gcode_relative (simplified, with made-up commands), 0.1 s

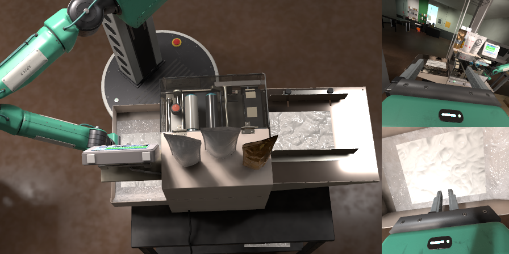R 333 -439 818, 20 21 -96, 72 -70 0, 16. L 423 329 1209, 69 -72 -7, -72 -69 11, 110. Camera 955 -613 2668, -27 21 -94, 73 69 -5

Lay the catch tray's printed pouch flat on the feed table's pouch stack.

T1 G91 G1 X0.3 Y-0.4 Z0.0 A0.0 B0.0 C0.0 S7.8
